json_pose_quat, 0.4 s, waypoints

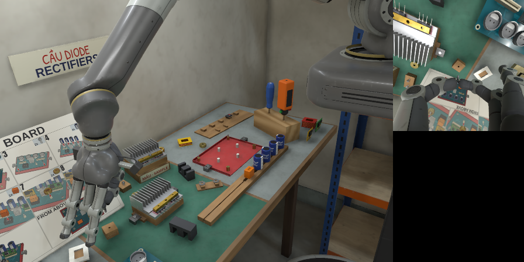R 517 484 93, 14 4 -99, -31 95 0, 2, tips 0 -15 158, 30 98 176, 0 10 160, -30 103 173. Base. Camera -41 796 570, 56 -70 -44, -80 -60 -7
{"arm": {"position": [0.517, 0.484, 0.093], "rotation": [0.071, -0.155, 0.985, 0.012], "gripper": 0.002, "thumb": [0.000, -0.015, 0.158], "index": [0.030, 0.098, 0.176], "middle": [0.000, 0.010, 0.160], "ring": [-0.030, 0.103, 0.173]}, "base": [0.000, 0.000, 0.000]}

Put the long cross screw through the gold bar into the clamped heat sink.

{"arm": {"position": [0.484, 0.425, 0.118], "rotation": [0.069, -0.084, 0.994, 0.003], "gripper": 0.000, "thumb": [0.000, -0.011, 0.156], "middle": [0.000, 0.006, 0.158], "ring": [-0.030, 0.109, 0.169]}}
